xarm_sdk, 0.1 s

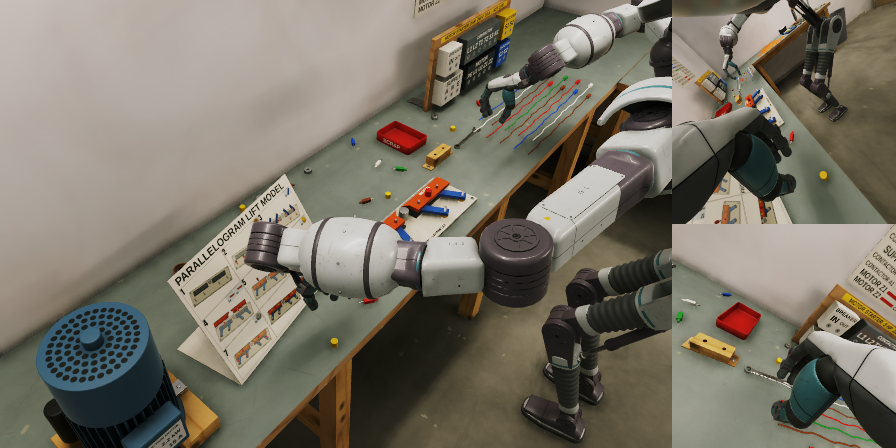R 583 -224 141, 1 1 -100, 98 -20 0, 39, tips 21 28 153, 34 87 155, 9 88 154. L 523 755 143, 2 0 -100, 14 99 0, 30, tips 21 -33 154, 34 -83 155, 9 -83 154. Base. Camera -4 1363 1085, 47 -58 -67, -78 -63 0
right.set_servo_cartesian([582.9, -223.6, 140.7, 179.8, -0.6, 78.5])
right.set_gripper_position(275)
right.move_thumb(20.9, 28.4, 153.3)
right.move_index(33.9, 87.2, 154.9)
right.move_middle(9.2, 87.5, 154.3)
left.set_servo_cartesian([522.6, 755.2, 143.2, -180.0, 1.0, 171.8])
left.set_gripper_position(214)
left.move_thumb(21.2, -32.6, 153.5)
left.move_index(33.7, -83.2, 154.8)
left.move_middle(9.0, -82.9, 154.3)
base.move(0.0, 0.0, 0.0)

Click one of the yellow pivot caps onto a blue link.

right.set_servo_cartesian([582.6, -284.1, 147.6, 180.0, -0.4, 77.5])
right.set_gripper_position(276)
right.move_thumb(21.1, 28.3, 153.3)
right.move_index(33.8, 87.3, 154.9)
right.move_middle(9.2, 87.6, 154.3)
left.set_servo_cartesian([504.7, 756.3, 114.1, -179.8, 0.3, 153.3])
left.set_gripper_position(211)
left.move_thumb(21.2, -32.7, 153.5)
left.move_index(33.9, -82.7, 154.9)
left.move_middle(9.0, -83.1, 154.4)
base.move(0.0, 0.1, 0.0)
